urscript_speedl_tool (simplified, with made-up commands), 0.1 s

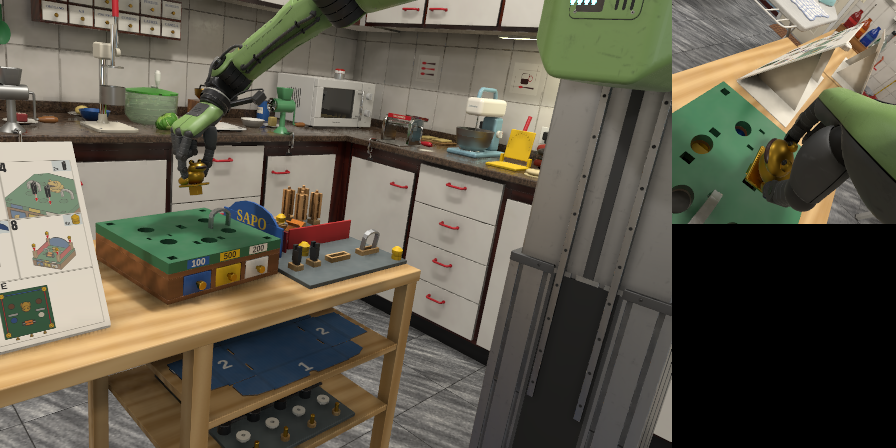R -262 229 1050, -2 100 -1, -54 -2 -84, 21, tips 16 22 124, 17 70 125, 7 45 63, -11 43 56. Base. Camera 1225, 3 28 96, 99 -12 0

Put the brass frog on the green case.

speedl(in_tool([0.000, 0.000, 0.000, 0.00, 0.00, 0.00]), a=5)
rq_move(239)
set_thumb([0.000, 0.000, 0.000])
set_index([0.000, 0.000, 0.000])
set_middle([0.000, 0.000, 0.000])
set_ring([0.000, 0.000, 0.000])
set_base([0.096, 0.000, -0.03])
